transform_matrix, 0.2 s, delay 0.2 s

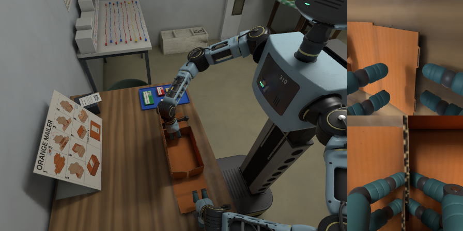R 451 -124 16, -21 -1 -98, -3 100 0, 0, tips 18 -5 128, 19 8 128, -19 6 125, -19 -8 124. L 424 251 27, 0 -45 -89, -2 89 -45, 34, tips 19 25 110, 19 -25 109, -19 -25 110, -19 25 110. Base. Camera 580 470 897, -13 -63 -76, -98 19 0
right matrix: -0.977 -0.031 -0.212 0.451 -0.030 1.000 -0.007 -0.124 0.213 -0.001 -0.977 0.016; gripper: 0.000; thumb: 0.018 -0.005 0.128; index: 0.019 0.008 0.128; middle: -0.019 0.006 0.125; ring: -0.019 -0.008 0.124
left matrix: -1.000 -0.020 0.002 0.424 -0.019 0.894 -0.448 0.251 0.007 -0.448 -0.894 0.027; gripper: 0.034; thumb: 0.019 0.025 0.110; index: 0.019 -0.025 0.109; middle: -0.019 -0.025 0.110; ring: -0.019 0.025 0.110
base: 0.000 0.000 0.000

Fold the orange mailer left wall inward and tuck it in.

right matrix: -0.974 -0.034 -0.223 0.449 -0.033 0.999 -0.006 -0.124 0.223 0.002 -0.975 0.010; thumb: 0.018 0.013 0.117; index: 0.019 -0.008 0.120; middle: -0.019 -0.004 0.120; ring: -0.019 0.003 0.120
left matrix: -1.000 -0.019 0.001 0.426 -0.018 0.884 -0.467 0.203 0.008 -0.467 -0.884 0.042; gripper: 0.035; middle: -0.019 -0.026 0.110; ring: -0.019 0.026 0.110
base: 0.000 0.000 0.001
